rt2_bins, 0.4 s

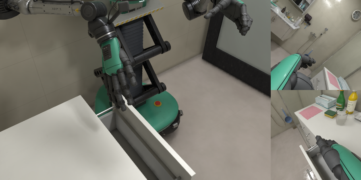R 476 -298 167, 37 59 -72, 64 -72 -26, 28, tips 55 104 74, 26 141 101, 5 153 102, -17 144 97, -40 123 85. L 493 18 251, 42 -90 -12, -91 -42 -1, 96, tips 15 12 123, 21 -106 124, 4 -106 125, -13 -107 122, -28 -104 102. Camera 948 -644 704, -58 41 -71, 58 82 0

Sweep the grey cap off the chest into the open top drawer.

1 128 128 128 128 128 128 180 128 128 128 128 128 128 128 128 128 128 128 128 128 128 128 128 128 128 128 128 128 0 128 128 128 128 128 128 128 128 128 128 128 128 128 128 128
